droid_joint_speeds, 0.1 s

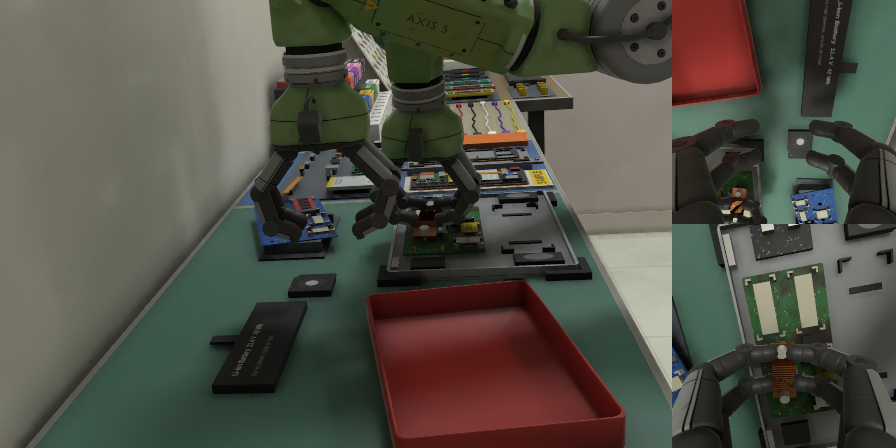R joints -41 6 43 53 116 143 -8, 431 67 25, -3 -19 -98, -99 16 0, 7, tips 19 -13 127, 18 10 127, -18 16 129, -18 -17 129. L joints 9 -1 53 59 123 145 -67, 527 268 77, 0 0 -100, 100 -1 0, 48, tips 18 32 132, 18 -32 131, -18 -32 131, -18 32 131. Torso joints 708. Base. Camera 419 1044 324, 12 -95 -29, -99 -10 -8

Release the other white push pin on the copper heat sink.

[-0.05, 0.00, 0.04, -0.04, 0.02, -0.08, -0.26, 1.00, 0.000, 0.000, 0.000, 0.000, 0.000, 0.000, 0.000, 0.000, 0.000, 0.000, 0.000, 0.000, 0.00, 0.00, 0.00, 0.00, 0.00, 0.00, 0.00, 0.62, 0.000, 0.000, 0.000, 0.000, 0.000, 0.000, 0.000, 0.000, 0.000, 0.000, 0.000, 0.000, 0.000, 0.000, 0.000, 0.00]
